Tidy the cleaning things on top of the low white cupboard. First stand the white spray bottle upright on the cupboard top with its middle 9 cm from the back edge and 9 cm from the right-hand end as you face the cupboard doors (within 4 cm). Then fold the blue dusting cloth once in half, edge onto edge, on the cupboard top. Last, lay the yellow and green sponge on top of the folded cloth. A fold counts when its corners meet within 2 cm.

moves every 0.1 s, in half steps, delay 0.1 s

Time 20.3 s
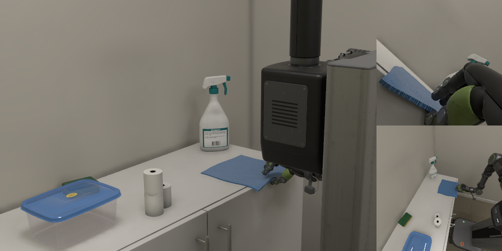C516 R556649634447570547447429547021t516531614i525566613m507570614r489569611l472571599e615564620

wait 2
Rt506510500i500492498
hold
Rt506512499
Rt504513497
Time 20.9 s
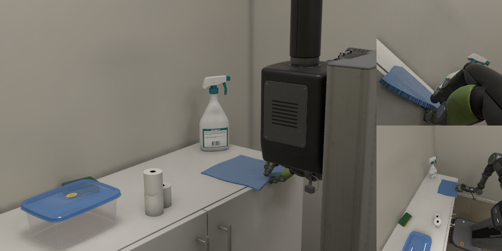C516 R556649634447570547447429547011t520537614i524558612m507570614r489569611l472571599e615563620

hold
hold
hold
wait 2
R496496499491500492500e489480504
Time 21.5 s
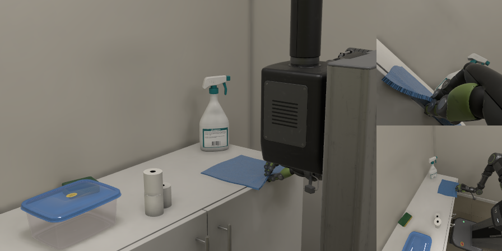C516 R557649634447570547447429547005t523542614i524557611m507570614r489569611l472571599e615563620

R494494501485500483500
R491492504478500476500
R489492506473500470500
R491490506471500468500
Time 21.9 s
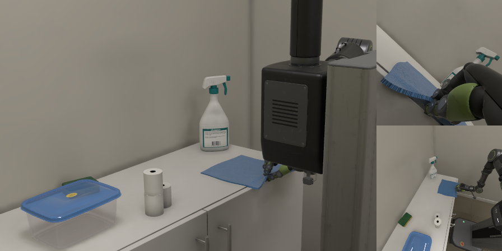C516 R556648635456581539440441554005t523542614i524557611m507570614r489569611l472571599e610556622

R491490506472500466500
R491490504472500466500
R491490506471500468500
R491492506471500468500
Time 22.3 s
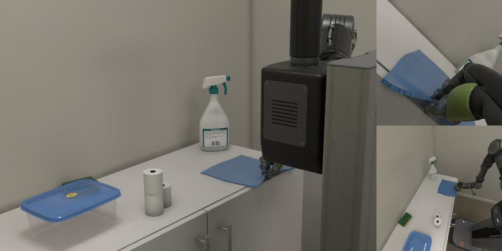C516 R555647636475594522430466563005t523543614i525558612m507570614r489569611l472571599e598540622

R489492506471500468500
R489494506473500468500
R488494508475500471500
R488494508475500471500
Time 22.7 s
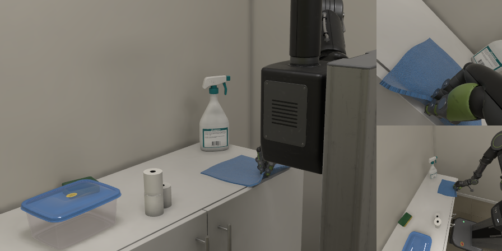C516 R553646637495600504426493567005t523543614i525558612m507570614r489569611l472571599e587527616

R488494510473500470500
R484494511473500470500
R481494515473500470500
R476492518475500471500
